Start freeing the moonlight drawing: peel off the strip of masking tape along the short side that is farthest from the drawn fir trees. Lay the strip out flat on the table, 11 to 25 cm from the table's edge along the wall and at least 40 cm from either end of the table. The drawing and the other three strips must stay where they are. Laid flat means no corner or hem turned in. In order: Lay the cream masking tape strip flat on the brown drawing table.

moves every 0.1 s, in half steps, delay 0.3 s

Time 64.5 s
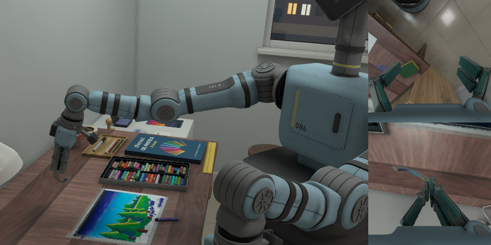C519 R414632526472595512497511401001e490580526 L521616368500600500560500420120e567577402

R502554465501510511500
R504556473500508509500
R504554478500504509500
R501544484498504510500
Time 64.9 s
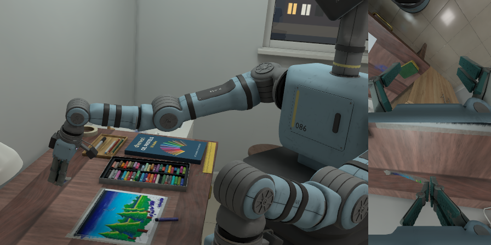C519 R414642518467593514490512401001e492586522 L521616367500600500560500420120e567577402

R503538487498504510500
R501528493500502509500
R500522496501500506500
hold
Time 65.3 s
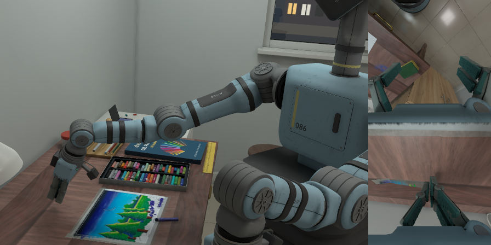C519 R415652515462591516485511402001e495591520 L521616368500600500560500420120e567577402

R501502497
hold
hold
R502496495499500503515
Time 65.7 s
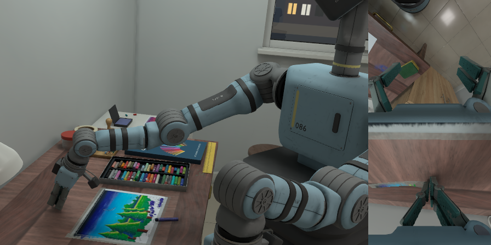C519 R415655514460590516485511402001e496593519 L521616368500600500560500420120e567577402

R502496490500500504500
R501498488
R501498488
R502500486
R503500483
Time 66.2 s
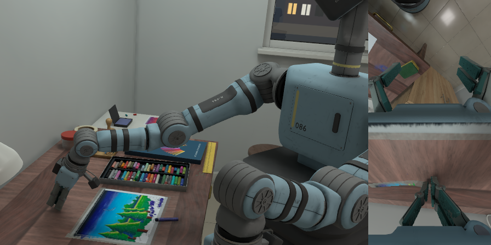C519 R415654513458589516485511402015e497595519 L522616368500600500560500420120e567577402

R502496479
R502492477500500500514
R503480483
R502472490500500500528
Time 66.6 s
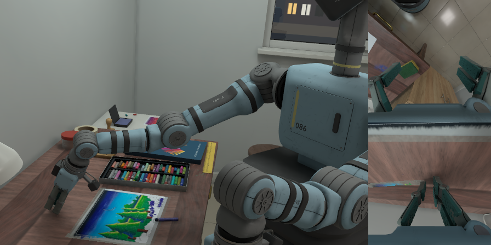C519 R415654509458589516485511402016e497594516 L521616367500600500560500420120e567577402

R500472509
R499474525
R499484530
R498496523
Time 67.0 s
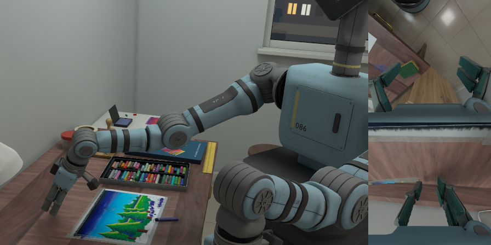C519 R415650506458589516485511402044e497594516 L521616367500600500560500420120e567577402

R498500514
hold
hold
R500498500
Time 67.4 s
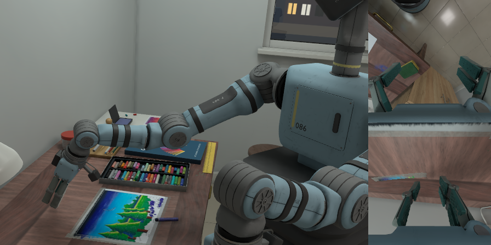C519 R415647511458589516485510402044e497596520 L521616368500600500560500420120e567577402

R497498504499500503460
R489500519497500508460
R482502534497502513460
R479502542497502515466
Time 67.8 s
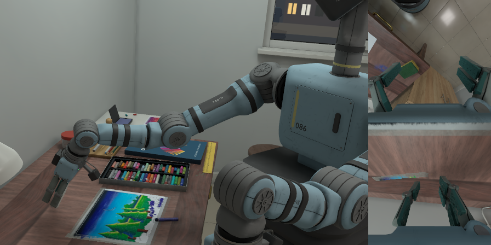C519 R415647512458589516485511402044e497596520 L522616367500600500560500420120e567577402

R479504542497500515500
R486514539497500511500
R496526531
R500530518
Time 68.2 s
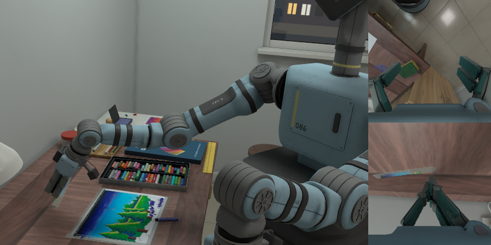C519 R411647519450585515483507402000e498598526 L521616367500600500560500420120e567577402

R500528504
R501520497
R503514492
R501506484
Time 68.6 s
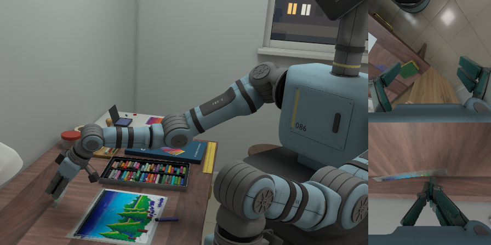C519 R410653525447584514483505402000e499600530 L521616368500600500560500420120e567577402

R501506475500500500500
R501506468
R501504468
R502506465
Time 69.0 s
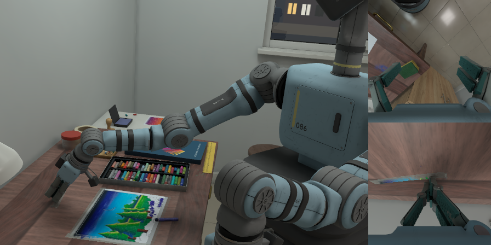C519 R410655523447583514482505402000e498599527 L522616368500600500560500420120e567577402

R501506466
R500506469
R501506470
R502506470
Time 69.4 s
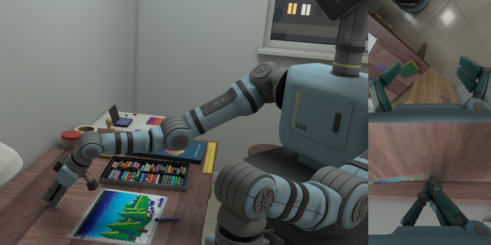C519 R410655518447583515482506402000e498599524 L522616368500600500560500420120e567578402

R502506470
R502504472
R502504472
R502500477
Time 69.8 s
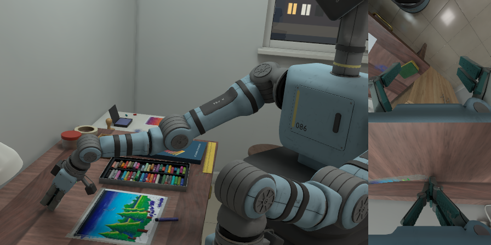C519 R410655512447583514483506402000e498597520 L522616368500600500560500420120e567578402

R501494479
R500480487
R502470495500500500540
R512468505500500500540
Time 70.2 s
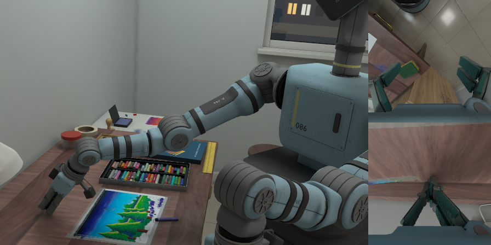C519 R411655506447583514482505402000e498596516 L522616367500600500560500420120e567577402

R521470514500500500540
R517478525500500500540
R506488529
R499496521
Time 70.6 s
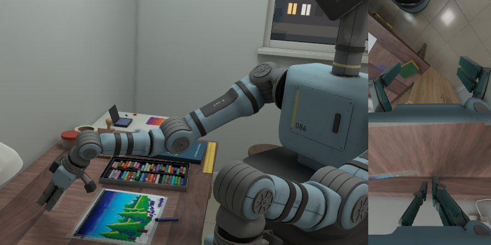C519 R412648506447583514483505402019e499598517 L521616367500600500560500420120e567577402

hold
hold
hold
R502502535
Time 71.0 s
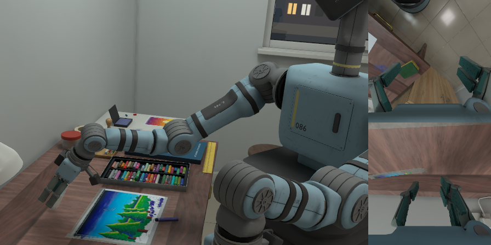C519 R413646510447583514483505402050e501602523 L521616368500600500560500420120e567577402

R503504571
R504506588
R503506580
R501502551
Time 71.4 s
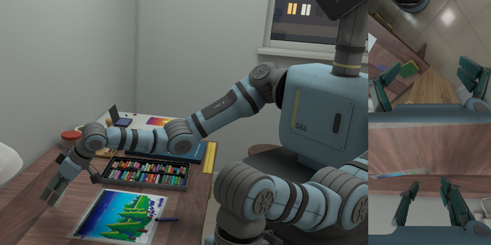C519 R414647518447583514483505402050e501603529 L522616367500600500560500420120e567577402

hold
hold
hold
hold
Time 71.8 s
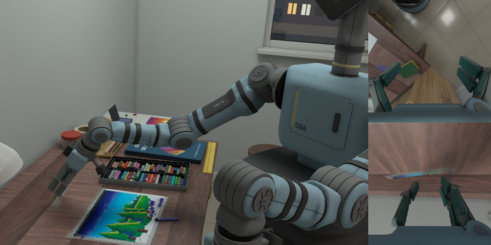C519 R414647529447583514483505402050e502604538 L521616368500600500560500420120e567577402

hold
R493508495500500500460
R482512487500500500460
R477514482500500500460
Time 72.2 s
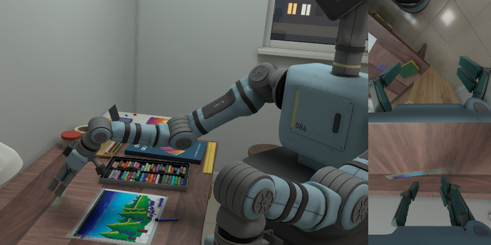C519 R414647529447583514483505402050e502604538 L522616367500600500560500420120e567577402

R480514483500500500460
R487520484
R496524484
R500522487
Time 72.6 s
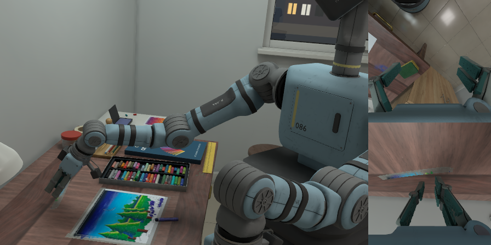C519 R410651526447584514483505402003e499600531 L521616367500600500560500420120e567578402

R501520488
R500510487
R498510479
R498510474
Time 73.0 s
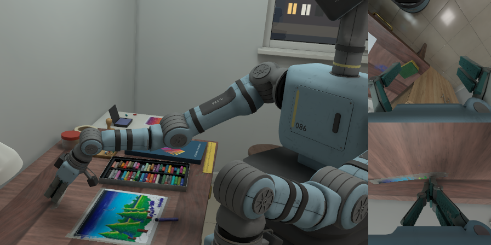C519 R409655523447584514482506402000e498599528 L522616368500600500560500420120e567578402

R498510465
R496510466
R497510468
R495510469
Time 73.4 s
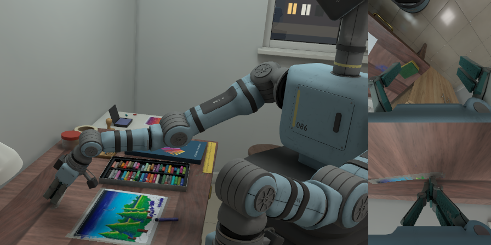C519 R409655521447583515482506402000e498597525 L522616368500600500560500420120e567578402

R495510473
R495510469
R496510475
R497510477
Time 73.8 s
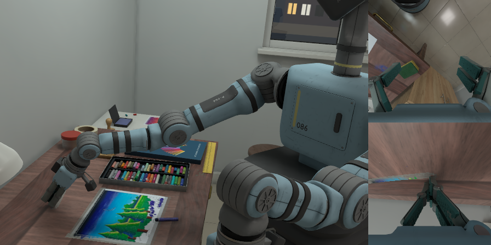C519 R409655516447583515483506402000e496595521 L522616368500600500560500420120e567578402

R497510477
R498510479
R500508478 L497502499
R499502480
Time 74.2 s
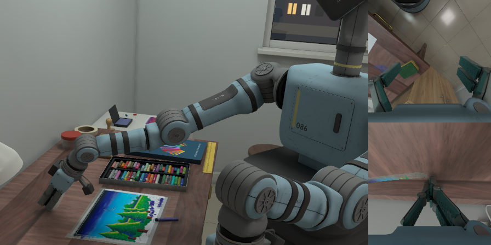C519 R409655512447583515482506402000e495592517 L522616367500600500560500420120e567577402

R499494485 L496502497
R498480492
R503470496500500500540
R521466505500500500540
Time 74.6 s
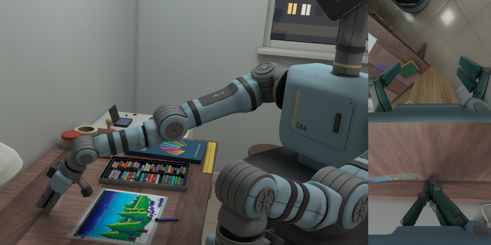C519 R408655508447584514483505402000e494588514 L522616367500600500560500420120e567578402

R536468513500500500540
R529482512500500500540
R511496503500500500527
hold
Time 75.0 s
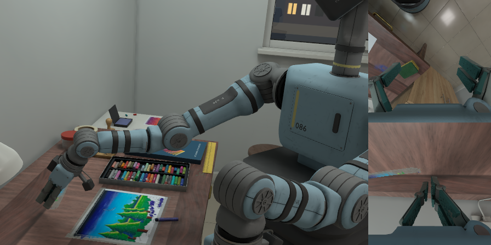C519 R412647508447584514483505402023e500600520 L522616367500600500560500420120e567577402

hold
hold
hold
R522470511497500495530
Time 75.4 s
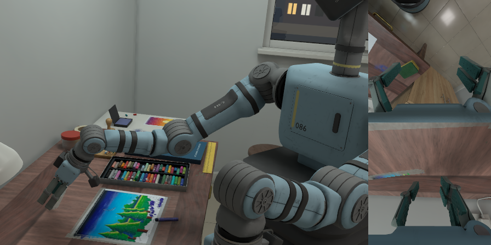C519 R413647508447584514483505402049e501602522 L521616367500600500560500420120e567577402

R542440521495498489500
R550428524494498488500
R551428525495498487500
R549432525496498484500
